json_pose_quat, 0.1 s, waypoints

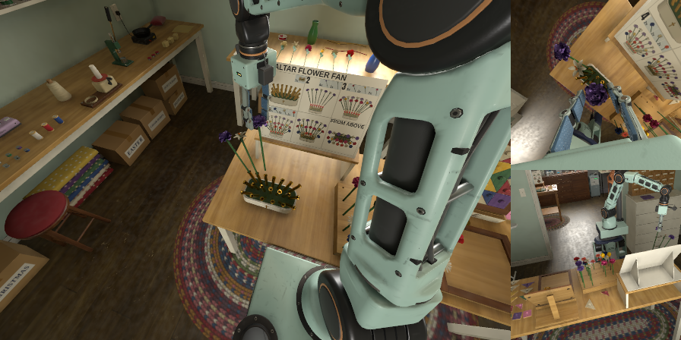R 426 298 402, -1 -6 -100, 86 -50 2, 51. Base. Camera -12 158 788, 54 18 -82, 32 -95 0
{"arm": {"position": [0.426, 0.298, 0.402], "rotation": [0.024, 0.867, 0.498, -0.021], "gripper": 0.051}, "base": [0.000, 0.000, 0.000]}

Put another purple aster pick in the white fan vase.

{"arm": {"position": [0.424, 0.298, 0.389], "rotation": [0.021, 0.867, 0.498, -0.020], "gripper": 0.042}}
